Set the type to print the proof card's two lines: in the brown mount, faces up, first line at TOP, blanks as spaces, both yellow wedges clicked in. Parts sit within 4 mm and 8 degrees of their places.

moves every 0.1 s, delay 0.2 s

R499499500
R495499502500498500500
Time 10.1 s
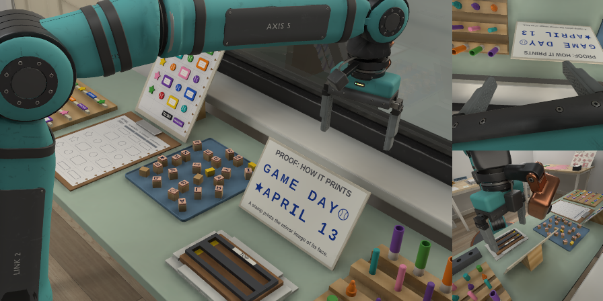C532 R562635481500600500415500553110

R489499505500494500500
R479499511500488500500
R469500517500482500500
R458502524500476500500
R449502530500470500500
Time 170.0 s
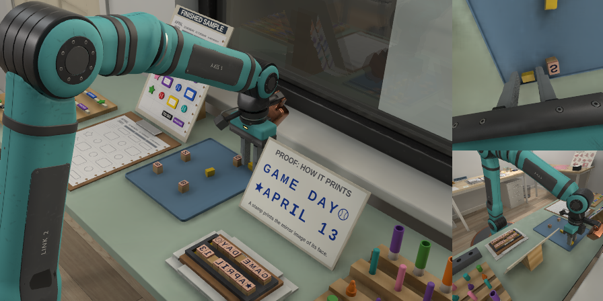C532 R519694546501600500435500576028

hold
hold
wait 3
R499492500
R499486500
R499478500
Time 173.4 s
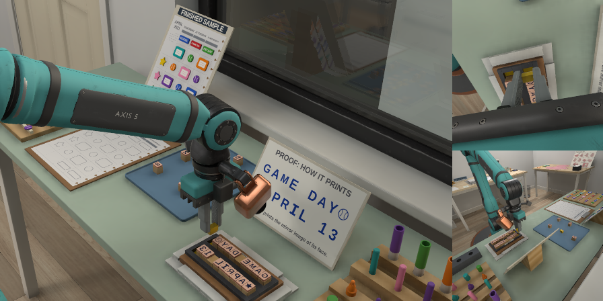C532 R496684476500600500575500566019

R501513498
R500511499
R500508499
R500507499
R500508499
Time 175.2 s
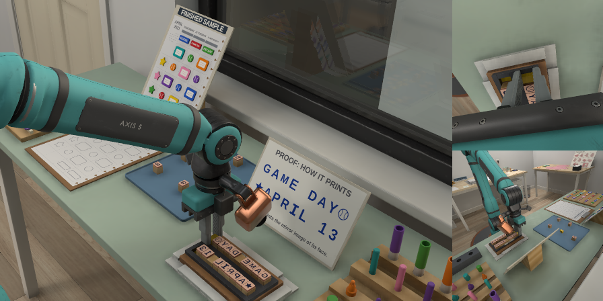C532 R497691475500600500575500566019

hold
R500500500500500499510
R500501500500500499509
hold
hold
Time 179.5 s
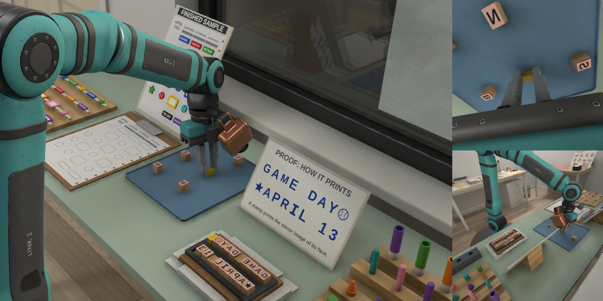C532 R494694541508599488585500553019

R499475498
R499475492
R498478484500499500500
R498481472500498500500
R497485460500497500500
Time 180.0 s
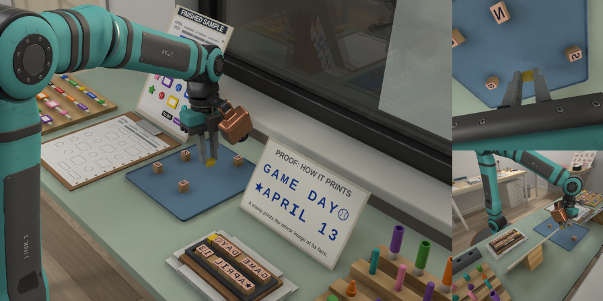C532 R494687541508599488585500553019

R496488447500497500500
R495491437500496500500
R494495432500496500500
R494497431500495500500
R495499431499495500500
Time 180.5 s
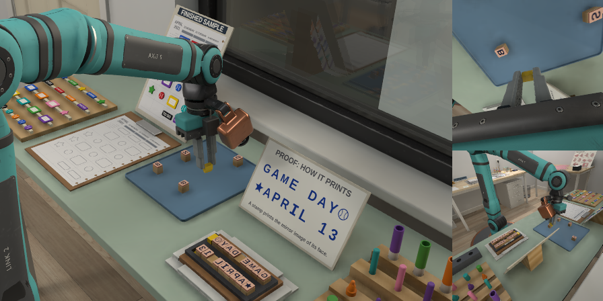C532 R493680522508599489583500556019

R495501431499495500500
R495503430499496499500
R495505432499496499500
R495506440499496499500
R496507450499496500500
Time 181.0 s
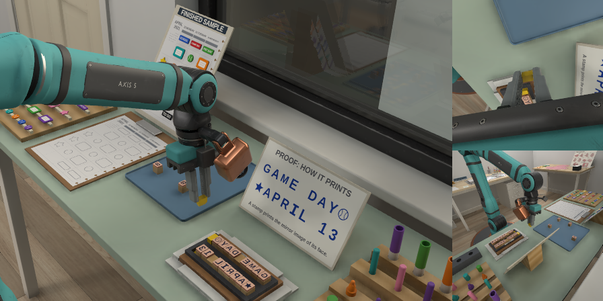C532 R491680494508599490579500562019

R497506465
R498505477
R499503488
hold
hold
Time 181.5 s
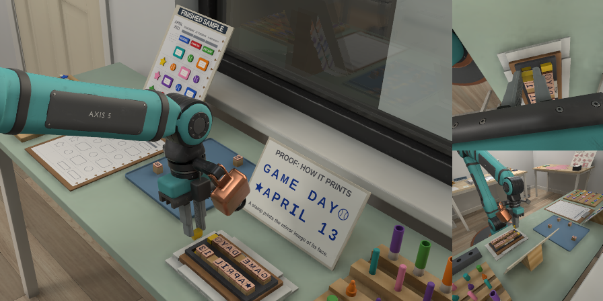C532 R489683470509599489575500566019

hold
R500504499
R500509498
R501512498501500500500
R500511498
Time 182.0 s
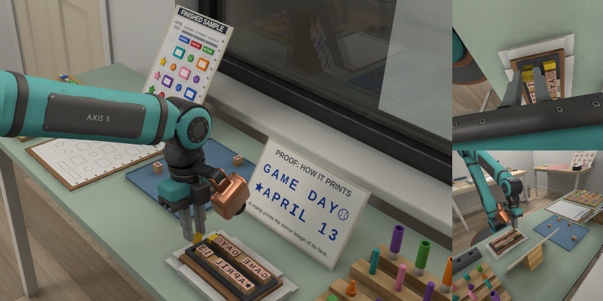C532 R489685469509599489575500566019

R500509499
R500508499
R500507500
R499508499
R499508499
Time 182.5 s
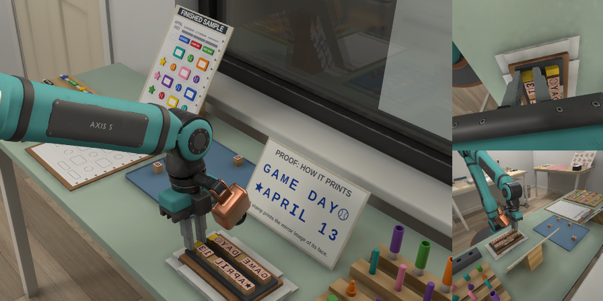C532 R489690469509599490575500566019

R499511499
R499511500
R499511500
hold
hold
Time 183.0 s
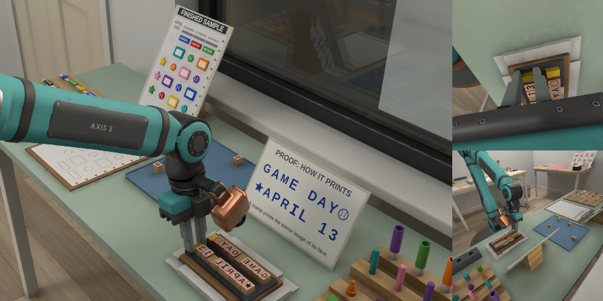C532 R489691469510599489576499565019

hold
R499504499
R499500499
R499497499
R499495499
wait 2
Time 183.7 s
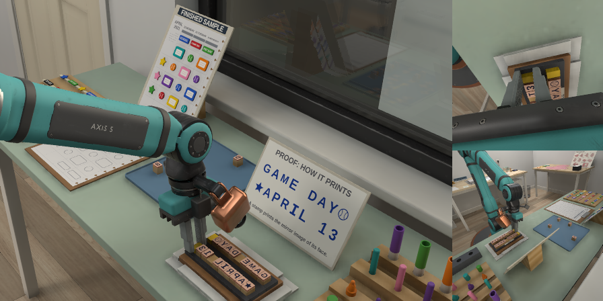C532 R489691469509599490576500566019

hold
R500500500
R500501500
R500501499
R499500499
hold
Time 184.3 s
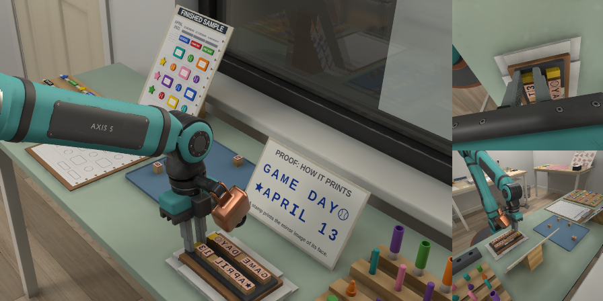C532 R489691469509599490576500566019

R499499500500500500510
R499499500500500500509
hold
hold
R500498499
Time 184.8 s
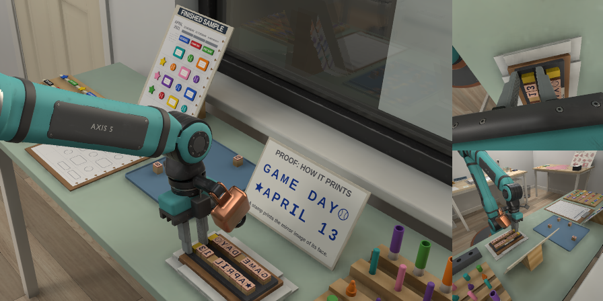C532 R489691469509599490575500566028

R500493499
R500486499
R499479499
R499474499500500500540
R501473497501500501540
R503472493502500502540
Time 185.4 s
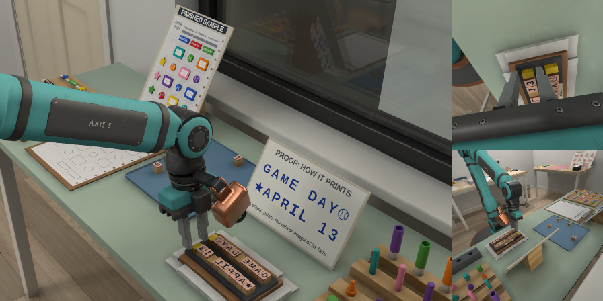C532 R489687469509599490575500566028

R507463488504500503540
R510452484505500504530
R511445482506500505500
R511447483505500505500
R509458486504500504500
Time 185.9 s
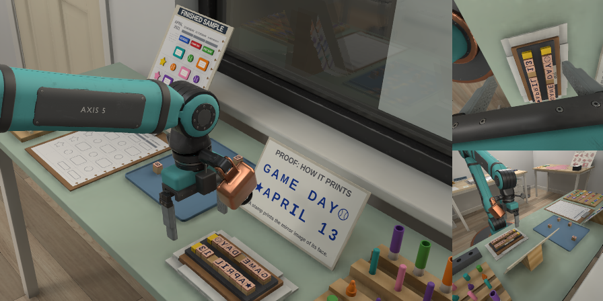C532 R491674466507600493575500566110

R506472490503500503500
R503486494
hold
R499498499
hold
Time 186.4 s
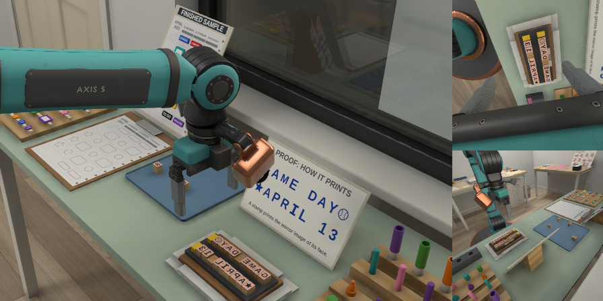C532 R495655460500600500575500566110

hold
hold
hold
hold
hold
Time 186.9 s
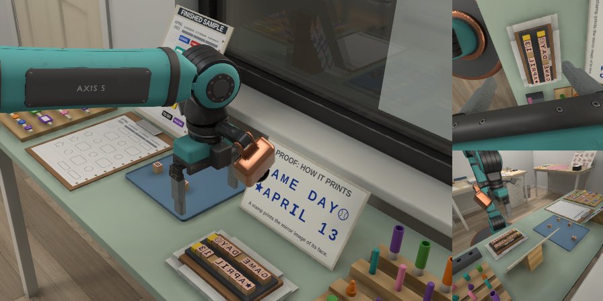C532 R495655460500600500575500566110

hold
hold
hold
hold
hold
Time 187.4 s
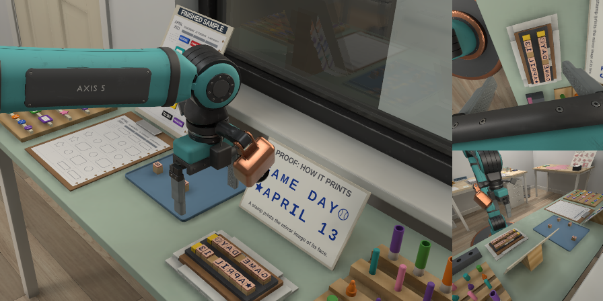C532 R495655460500600500575500566110

done
